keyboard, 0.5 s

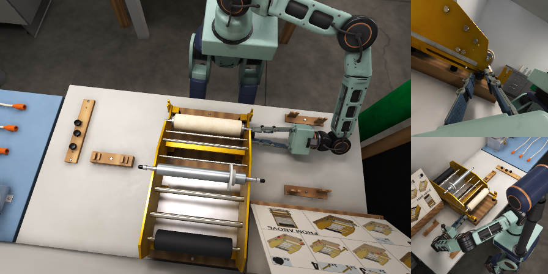R 191 794 283, -100 0 9, 6 -66 75, 29. Base. Camera 871, 1 94 33, 100 -1 0

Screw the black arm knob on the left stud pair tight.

> a2 f1 w1 i64 l6
